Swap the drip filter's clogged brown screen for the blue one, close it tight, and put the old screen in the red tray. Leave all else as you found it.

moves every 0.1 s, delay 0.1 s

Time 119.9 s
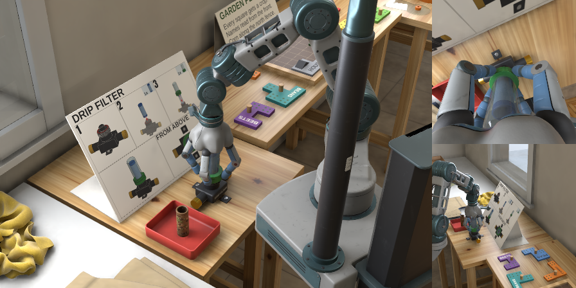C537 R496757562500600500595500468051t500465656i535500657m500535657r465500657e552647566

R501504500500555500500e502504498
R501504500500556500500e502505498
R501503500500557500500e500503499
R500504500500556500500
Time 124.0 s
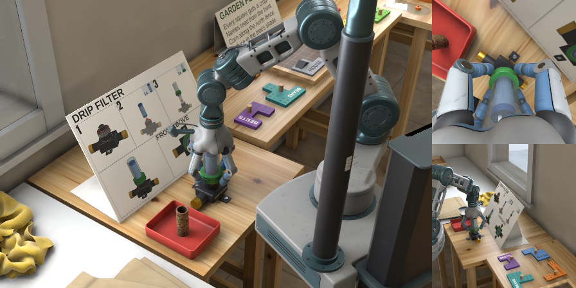C537 R496759562500600500551500586064t500459657i542500657m500542657r459500657e555652564

R500500500500445500500
R500499500500445500500
R500499500500445500500
R500500500500445500500
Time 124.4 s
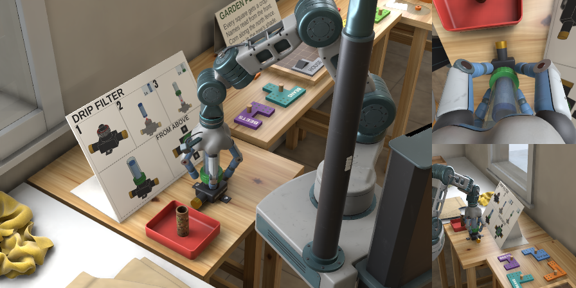C537 R496759563500600499481500598065t500458658i542500658m500542657r458500658e555651565

R500500500500445500500e499500500
R500500500501445500500
R501499500501446500500
R500499500500446500500
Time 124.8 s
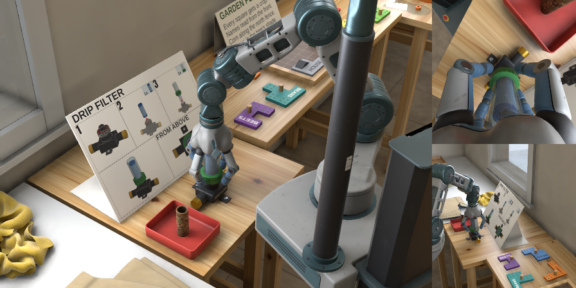C537 R496758562500600500410500543065t500458658i542500658m500542657r458500658e554650565

R500500501500445499500
R499500500500445500500
R500500500500445500500
R500499500500445500500e499501500
